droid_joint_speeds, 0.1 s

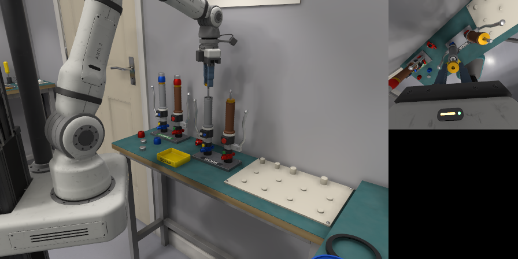R joints -35 17 94 0 69 29, 478 291 295, -1 0 -100, 10 -100 0, 28. Torso joints 419. Camera 223 -719 499, 18 92 -35, 98 -20 0

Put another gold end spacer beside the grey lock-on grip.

[0.01, 0.00, 0.01, 0.00, -0.01, -0.01, 0.85, 0.000]
